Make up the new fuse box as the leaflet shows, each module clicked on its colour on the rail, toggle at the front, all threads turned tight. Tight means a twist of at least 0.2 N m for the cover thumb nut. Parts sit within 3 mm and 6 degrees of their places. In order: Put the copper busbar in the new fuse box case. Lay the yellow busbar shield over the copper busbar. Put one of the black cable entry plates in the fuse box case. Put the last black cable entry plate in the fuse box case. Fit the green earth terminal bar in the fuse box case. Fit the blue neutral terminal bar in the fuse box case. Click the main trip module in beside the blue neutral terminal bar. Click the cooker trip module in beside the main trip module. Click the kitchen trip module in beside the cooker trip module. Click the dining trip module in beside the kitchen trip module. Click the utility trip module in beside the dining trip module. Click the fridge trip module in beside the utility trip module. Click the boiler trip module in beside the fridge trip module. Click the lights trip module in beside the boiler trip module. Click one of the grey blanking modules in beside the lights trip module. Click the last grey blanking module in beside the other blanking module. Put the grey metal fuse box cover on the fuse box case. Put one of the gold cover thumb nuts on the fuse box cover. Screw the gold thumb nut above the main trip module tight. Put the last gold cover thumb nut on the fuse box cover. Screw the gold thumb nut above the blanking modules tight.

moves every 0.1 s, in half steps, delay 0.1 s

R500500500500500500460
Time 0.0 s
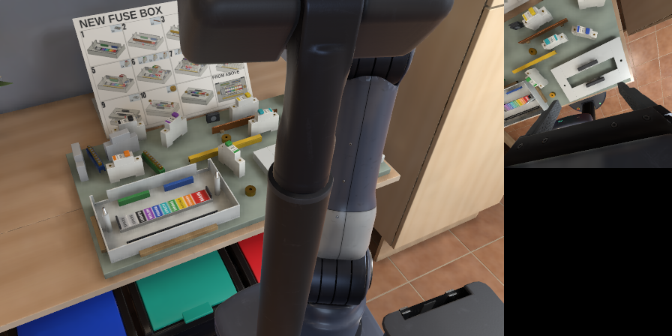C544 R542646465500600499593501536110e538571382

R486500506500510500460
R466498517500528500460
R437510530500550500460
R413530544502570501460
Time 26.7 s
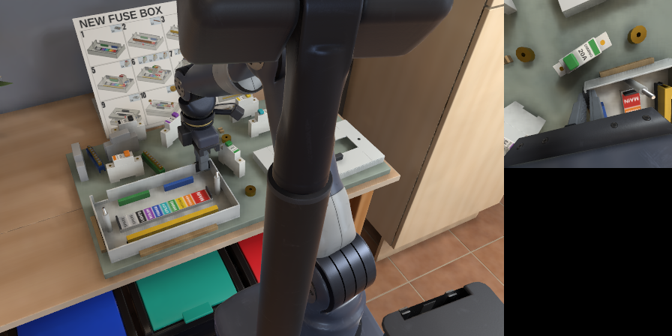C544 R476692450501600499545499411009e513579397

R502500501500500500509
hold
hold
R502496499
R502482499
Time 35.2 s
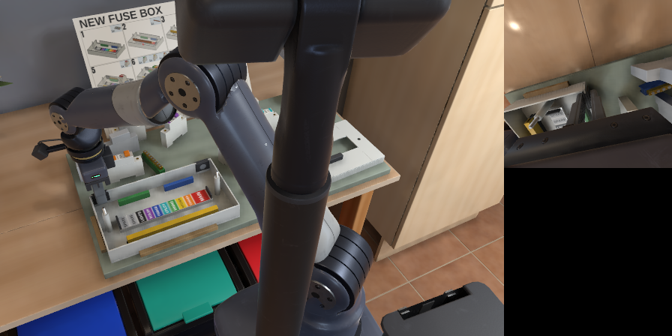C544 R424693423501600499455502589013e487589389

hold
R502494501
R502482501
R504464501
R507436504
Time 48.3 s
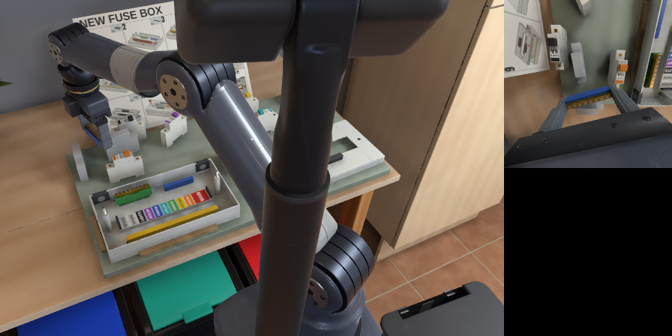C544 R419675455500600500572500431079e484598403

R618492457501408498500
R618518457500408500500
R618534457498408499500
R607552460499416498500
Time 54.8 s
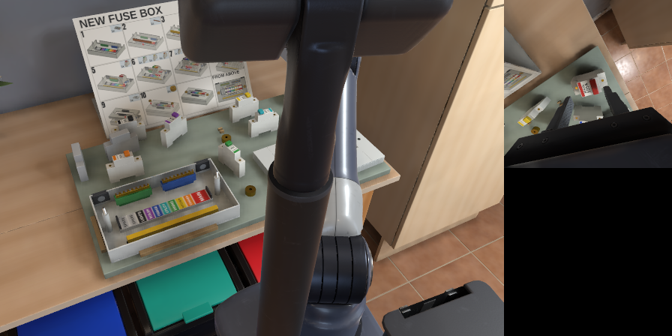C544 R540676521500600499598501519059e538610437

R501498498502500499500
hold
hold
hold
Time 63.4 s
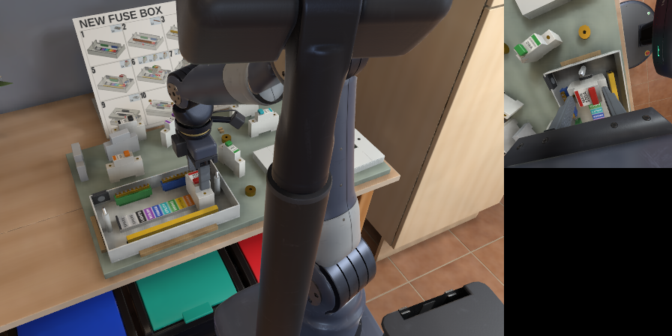C544 R477679428501600500545499411053e522571377

R453442518500452500500
R423474530498422499505
R407498536498408499500
R405508535500406500500
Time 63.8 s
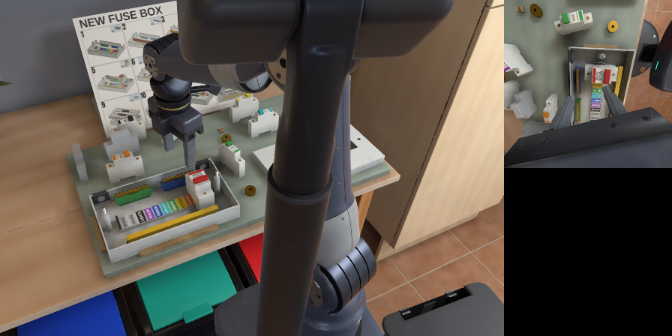C544 R465668433501600499578499437058e520572378

R407512534499408502500
R408516536499406502500
R411518535499410502500
R418522531499418502500
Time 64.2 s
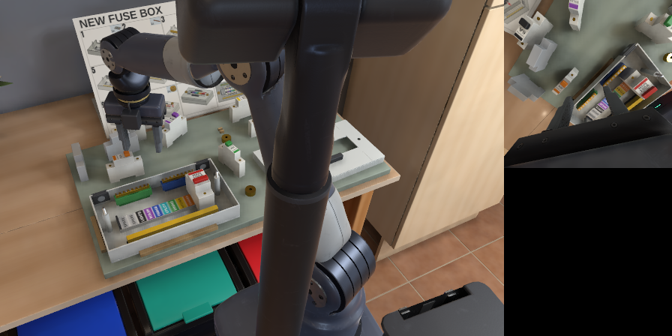C544 R447671440501600499600499494058e505579389

R446524520500442500500
R469522512500466500500
R488512505501484502500
hold
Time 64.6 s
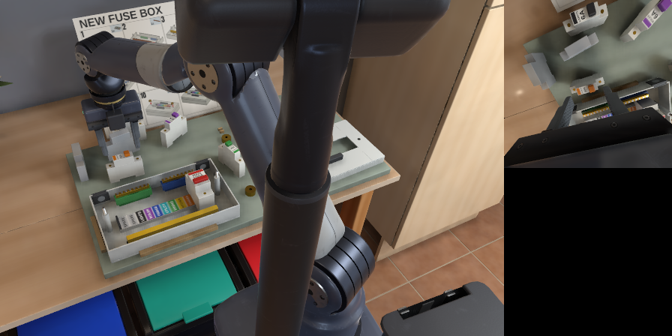C544 R433676445501600499592500540058e494587396

hold
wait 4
R504498499
hold
hold
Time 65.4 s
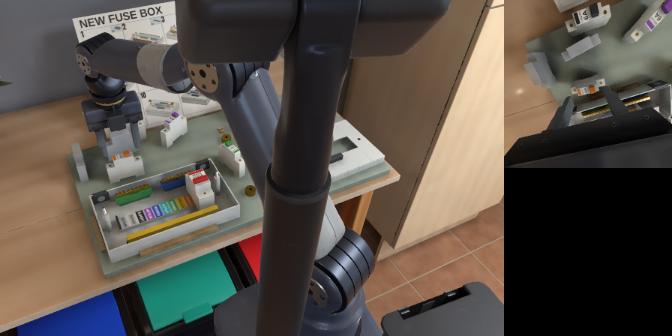C544 R433677445500600499591500540058e494587396

R502498499
hold
R502512499
R502536499
R502546501
R502536501
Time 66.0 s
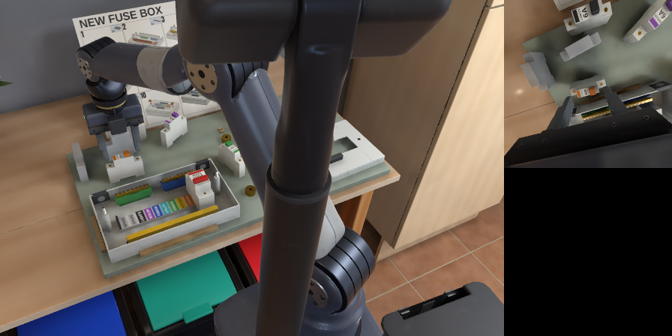C544 R433680445500600499592500540058e494587396

R502520501500500500500
hold
R502500499
R502498499500500500460
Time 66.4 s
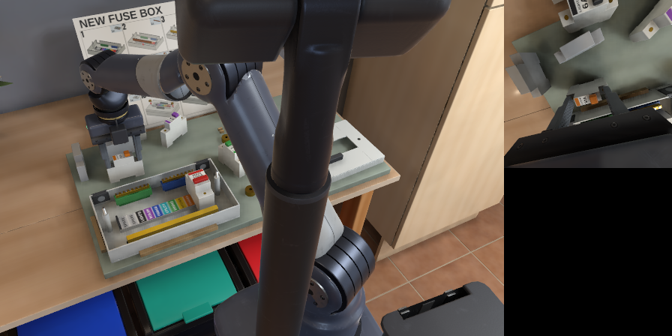C544 R433686445500600499592500540058e492589398

R502500499500500500460
R502500499500500500460
R502498499500500500460
R502498499500500500490
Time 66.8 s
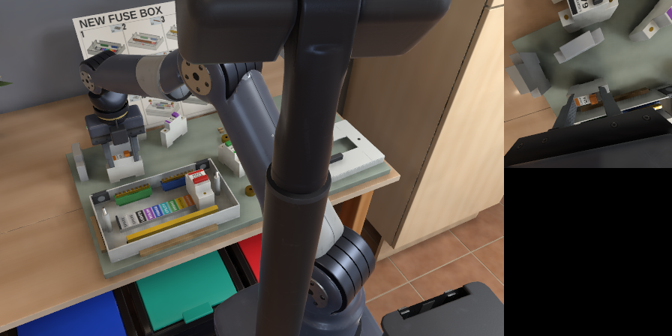C544 R433686445501600499592500540044e492589398

R502498499500500500490
R502498499500500500490
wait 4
R507480498500504500500
R512460493500512500500
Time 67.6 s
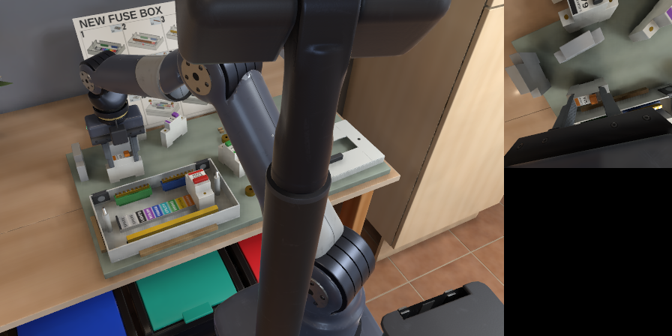C544 R433686445501600499592500540044e492589397

R535440481499538502500
R559430469500566500500
R576430459500586500500
R582438453500596500500
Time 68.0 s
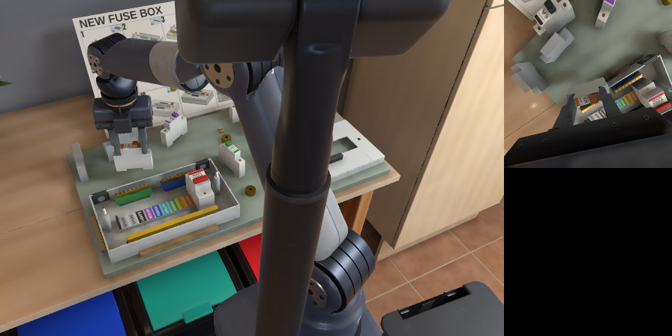C544 R440675441500600499599500513044e500582392

R583448451500598500500
R584458453500598500500
R584472453500598500500
R579490456501592498500
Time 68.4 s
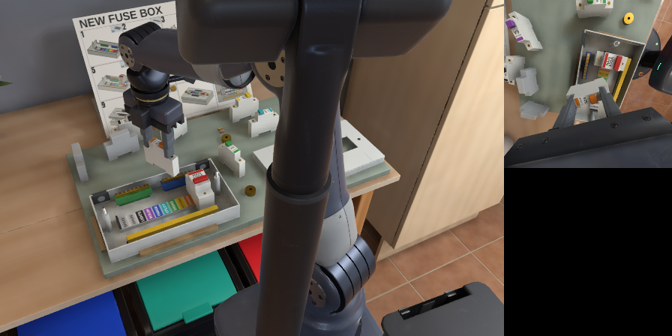C544 R460663430500600500576500436044e516573379

R554536470499564498500
R529578485498532499500
R509578496500510500500
R502554499
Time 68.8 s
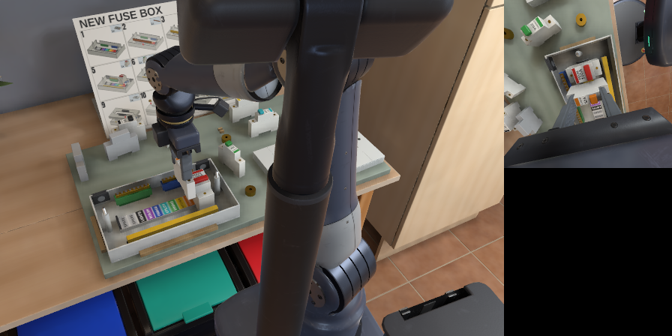C544 R469673424501600499545499411044e523571374

R500526500500500500500
hold
R502498501
hold
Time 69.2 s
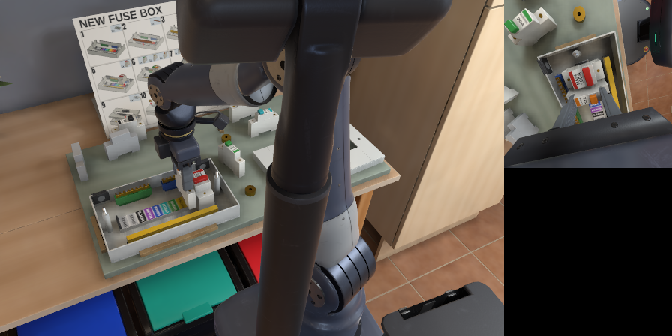C544 R469678424501600499545499411044e520572377

hold
R506506502
R510512503
R508512502
R504506501
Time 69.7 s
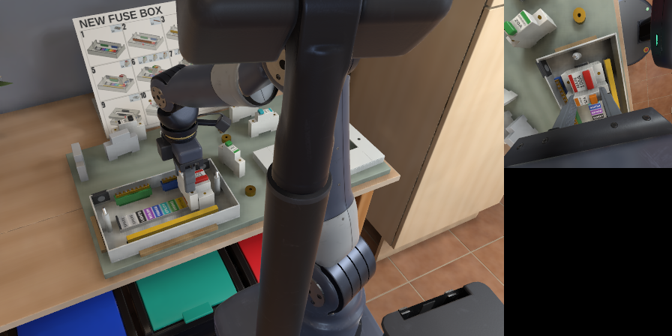C544 R470680425501600499545499411044e520572377

R502506501
R502508501
R502510499
R502512499
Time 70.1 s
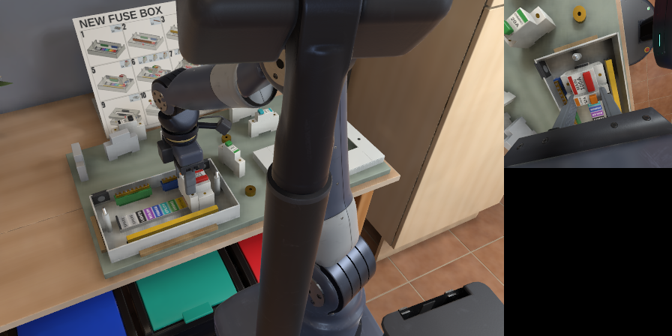C544 R470681425501600499545499411044e519572378

R502514499
R502516501
R502522501
R502524499
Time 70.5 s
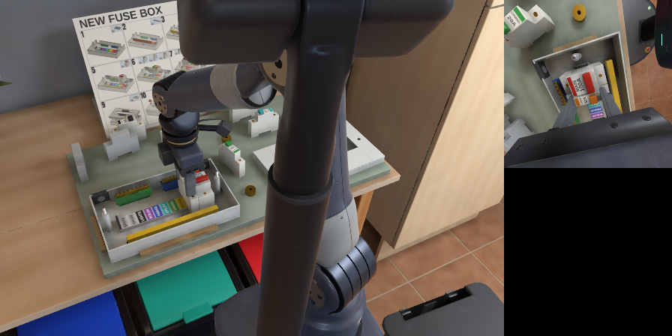C544 R470683425500600499545499411044e518572379

R502518499
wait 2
R502510499
R502502499
R502500499
R502500499500500500510
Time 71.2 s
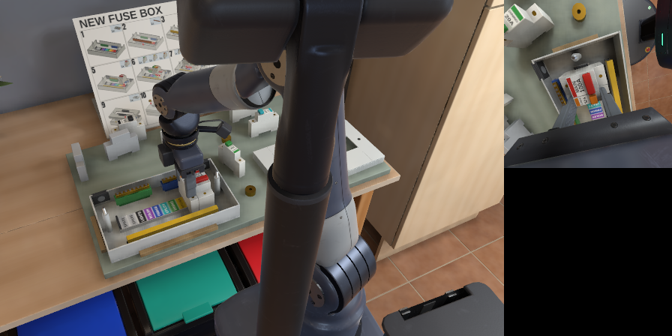C544 R470684425500600499545499411044e518572379

R502500499500500500509
hold
hold
R502496501
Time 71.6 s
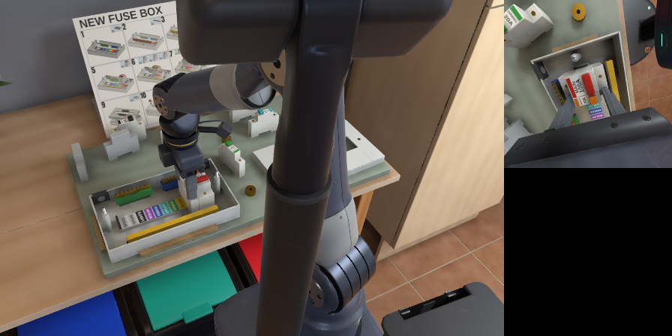C544 R471684425500600499545499411053e518572379

R502480501
R502458501
R504428507500496500500
R510410522500488500500
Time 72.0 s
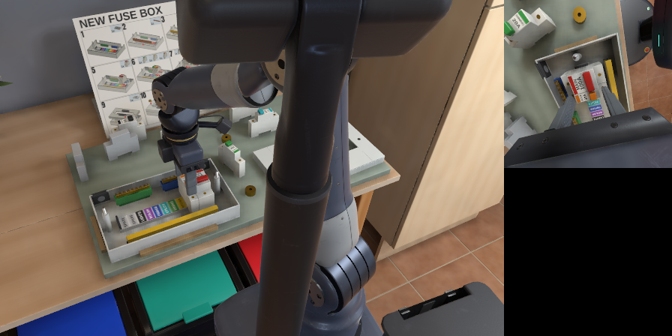C544 R471681425500600499545499411053e520572377

R525428559500464500500
R538456598500442500506
R545478619500432500500
R546490621501428498500
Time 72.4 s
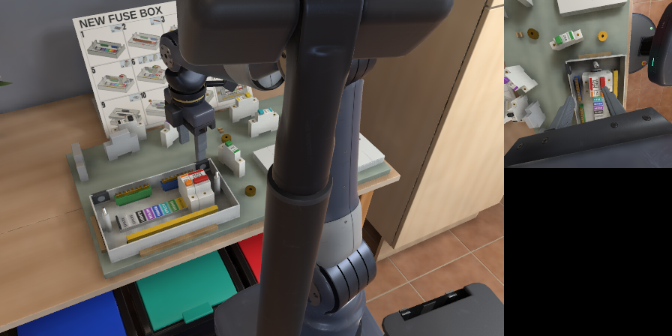C544 R474665434500600499561500421053e524571377

R547496620501428498500
R548500622500428500500
R548504622500428500500
R548510622502428499500
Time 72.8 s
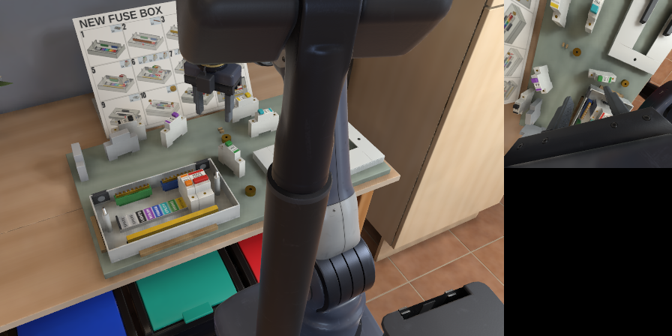C544 R485663463500600499595500469059e521576393

R547514618502428499500
R547520618502428501500
R545530613502432501500
R538540600502440501500
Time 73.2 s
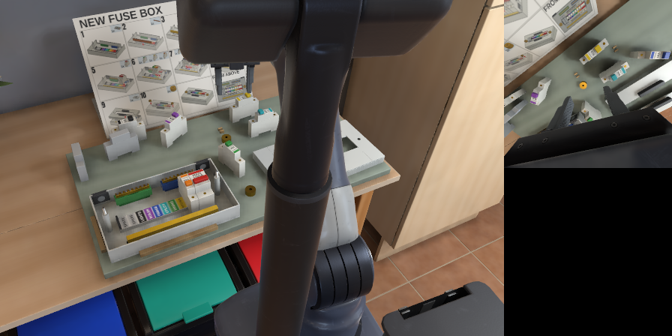C544 R495666489500600499597501522059e520586412

R522546560502464499500
R510546524501486498500
R501526502
R501508498502500501500
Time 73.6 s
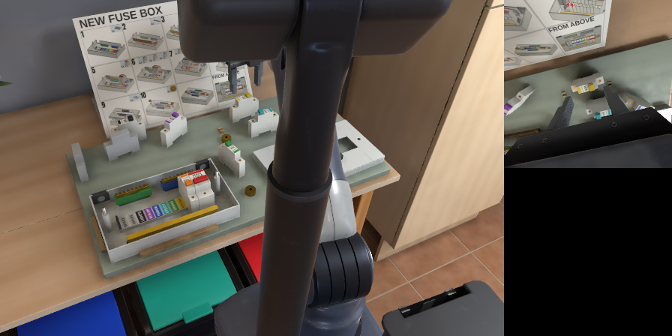C544 R500675504500600499587500550059e521596424

hold
hold
R501500498
hold
hold
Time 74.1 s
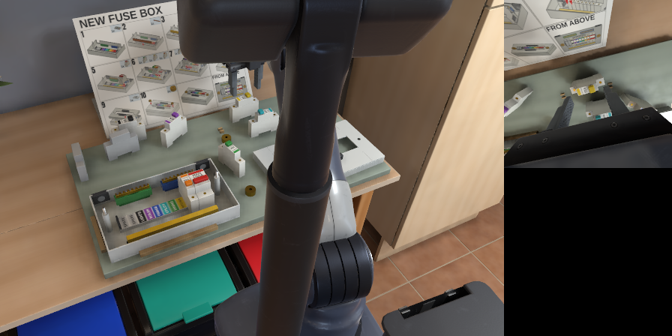C544 R500676504500600500587500550059e521596424

R499500496
hold
hold
hold
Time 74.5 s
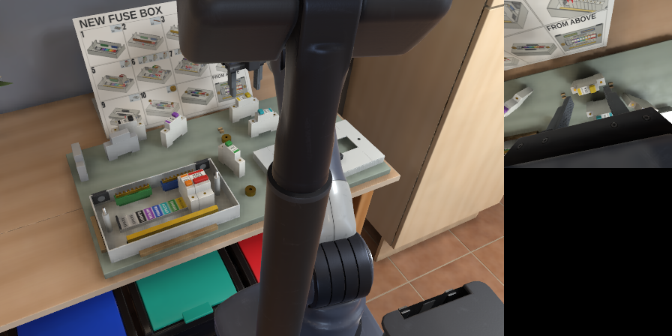C544 R500677504500600500587500550059e521596424

R502524501
R502546501500498500500
R501544498
R501528498
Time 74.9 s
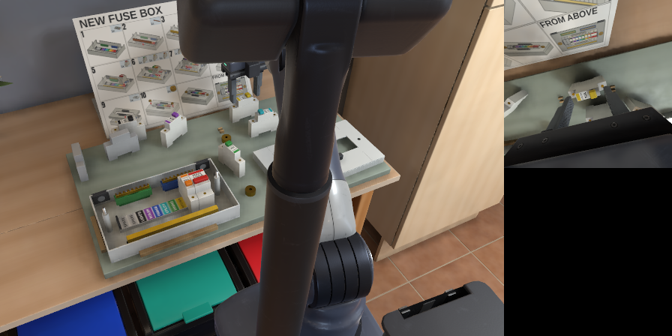C544 R500683504500600500586500550059e520597426

R501514498
hold
hold
R502498499502500501460
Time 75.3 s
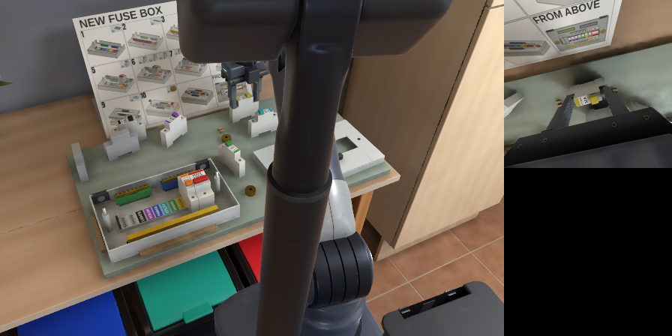C544 R500686504500600500586500550059e520598427

R502498499500500500460
R501498498500500500460
R501498498500500500460
R501498498499500502490
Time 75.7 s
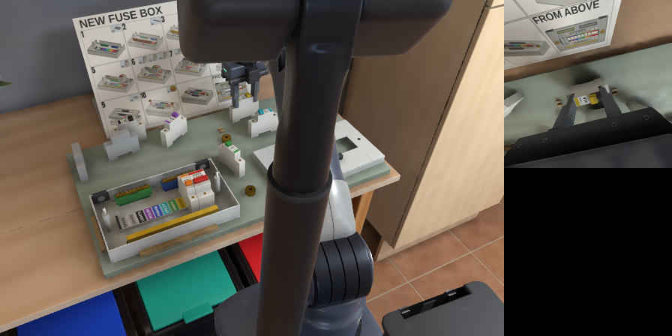C544 R500686504500600500586500550044e520598426

R501498498499500502490
R501498498500500500490
hold
hold
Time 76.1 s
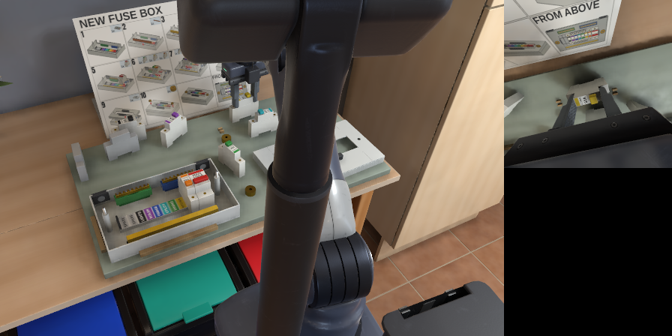C544 R500686504500600500586500550044e520598427

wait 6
R501478496
R501454496
R501420496502502501500
R498400487500506500500
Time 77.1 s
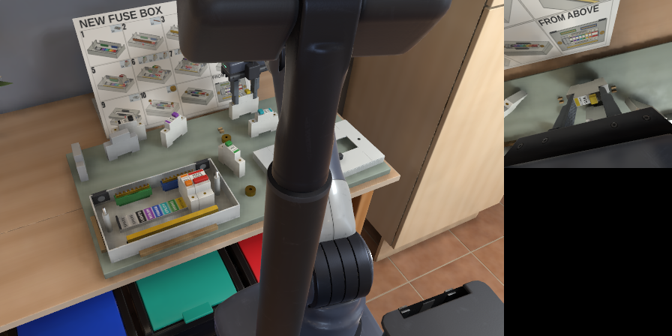C544 R500681504500600500586500550044e520597425

R483396458500522500500
R471410427500540500500
R461428404500554500500
R458448394498560501500
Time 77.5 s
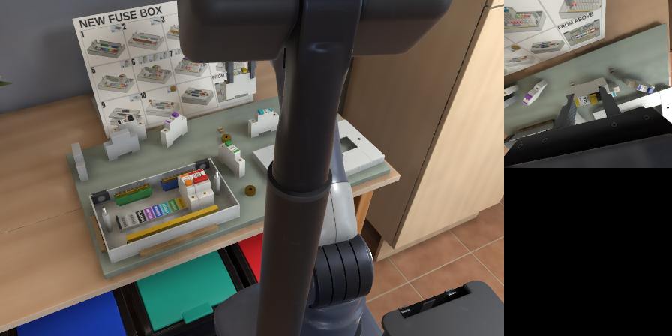C544 R496661495500600500593500535044e521588415

R453464387498564501500
R452474384498566499500
R451480380500568500500
R453486382499568502500
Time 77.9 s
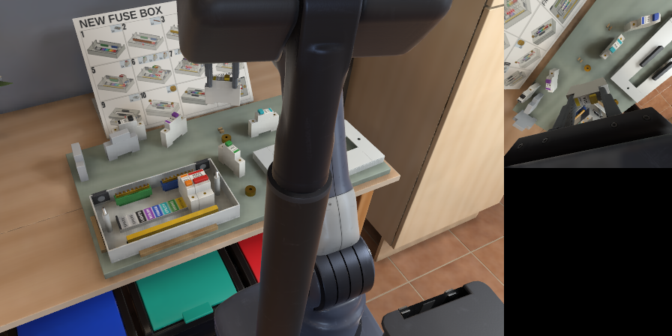C544 R487653475500600500600500495044e521577396

R451492382498568501500
R453498382498568501500
R451504380498568499500
R454514385500566500500
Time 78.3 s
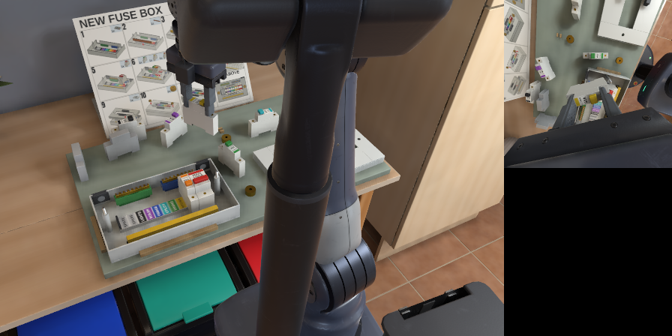C544 R475650446500600499581500441044e524571379

R458538401499558502500
R467562420499546502500
R482588455498526501500
R494604486498510501500
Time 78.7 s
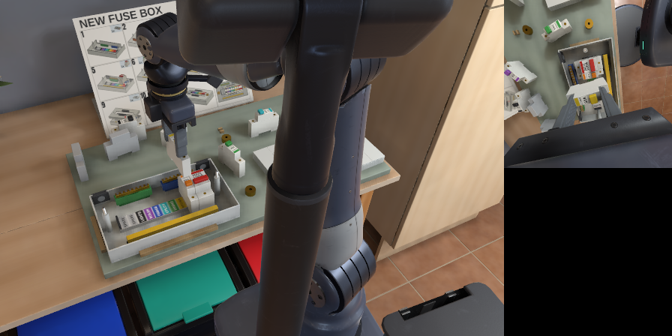C544 R466658424500600500549500413044e525570371

R502588501
R502560501
R502528501
hold
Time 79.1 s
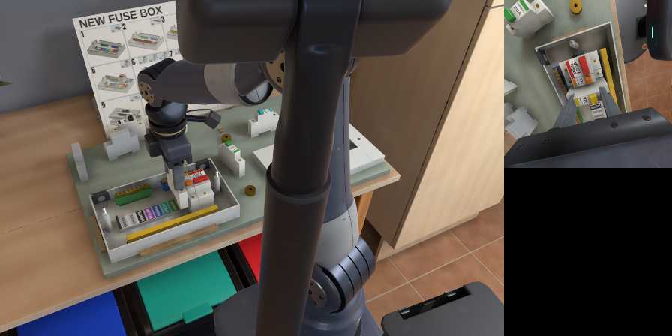C544 R465677422500600499544499410044e519572376

hold
hold
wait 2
R501500502
hold
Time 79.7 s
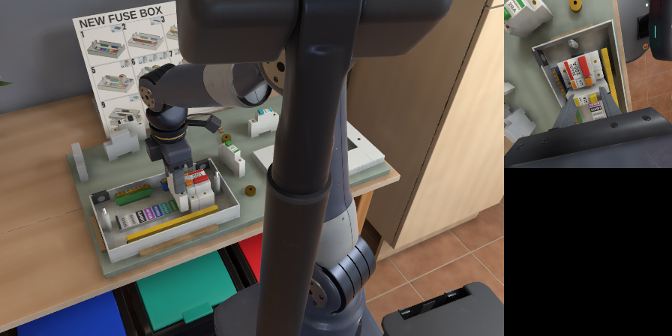C544 R465678422500600499545499411044e519572377

hold
hold
R506504502
R510512503
R508512502
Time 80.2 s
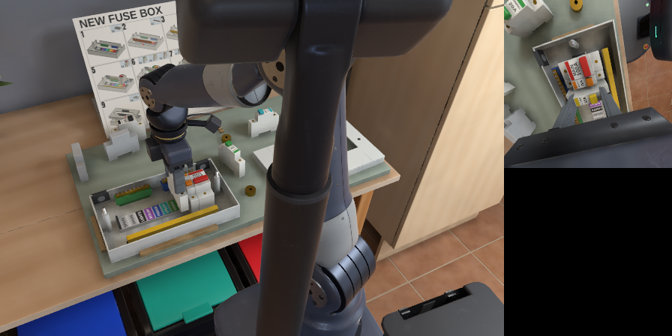C544 R466679423500600499545499411044e518572377

R502508501
R500508500
R502508499
R502510499
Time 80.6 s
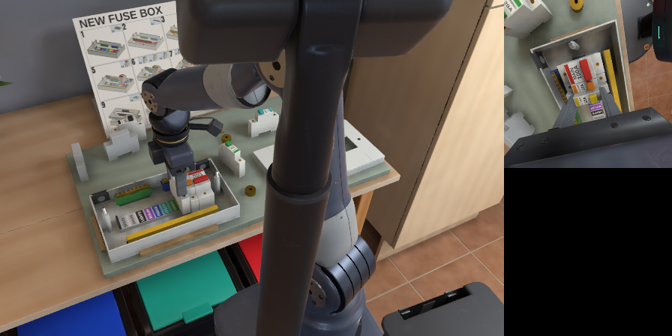C544 R466681423500600499545499411044e517572378

R502510499
R502512501
R502516501500500500500
R502522501
